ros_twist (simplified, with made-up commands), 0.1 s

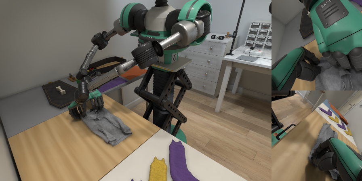R 399 -161 776, 1 10 -99, 1 99 10, 0, tips 16 44 122, 21 57 125, 5 56 125, -13 54 122, -27 56 109. L 514 -158 775, -1 6 -100, -18 98 7, 1, tips 17 -42 122, 21 -59 125, 4 -58 125, -12 -54 122, -28 -55 109. Base. Camera 767 576 1330, -59 -64 -50, -72 69 -5

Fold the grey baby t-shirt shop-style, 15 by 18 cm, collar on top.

right_twist: {linear: {x: -0.002, y: 0.002, z: 0.007}, angular: {x: 0.00, y: 0.00, z: 0.00}}
right_gripper: {position: 0.001}
right_thumb: {thumb_x: 0.000, thumb_y: 0.000, thumb_z: 0.000}
right_index: {index_x: -0.006, index_y: -0.016, index_z: -0.005}
right_middle: {middle_x: 0.000, middle_y: 0.000, middle_z: 0.000}
right_ring: {ring_x: 0.000, ring_y: 0.000, ring_z: 0.000}
right_little: {little_x: 0.000, little_y: 0.000, little_z: 0.000}
left_twist: {linear: {x: -0.003, y: 0.008, z: 0.013}, angular: {x: 0.00, y: 0.00, z: 0.00}}
left_gripper: {position: 0.000}
left_thumb: {thumb_x: 0.000, thumb_y: 0.000, thumb_z: 0.000}
left_index: {index_x: 0.000, index_y: 0.000, index_z: 0.000}
left_middle: {middle_x: 0.000, middle_y: 0.000, middle_z: 0.000}
left_ring: {ring_x: 0.000, ring_y: 0.000, ring_z: 0.000}
left_little: {little_x: 0.000, little_y: 0.000, little_z: 0.000}
cmd_vel: {linear: {x: 0.000, y: 0.000}, angular: {z: 0.00}}
